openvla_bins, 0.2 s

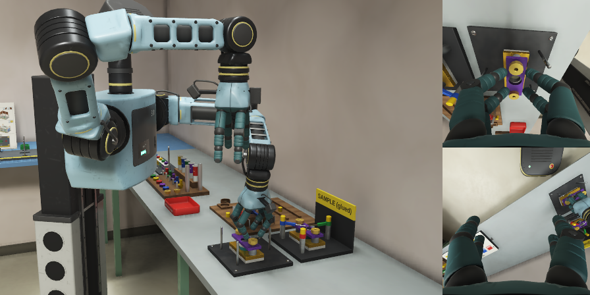R 23 3 911, -1 98 20, 16 -20 97, 112, tips 19 -66 131, 19 66 131, -19 66 131, -19 -66 131. L 80 226 1253, -9 92 38, -90 8 -43, 28, tips 18 22 131, 19 -22 131, -19 -20 131, -19 20 131. Base. Camera 566, 1 -98 -20

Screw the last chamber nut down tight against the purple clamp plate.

128 128 128 128 128 128 255 128 128 128 128 128 128 128 128 128 128 128 128 125 129 124 129 44 111 62 128 128 128 128 128 128 128 128 128 128 128 128 128 128 128
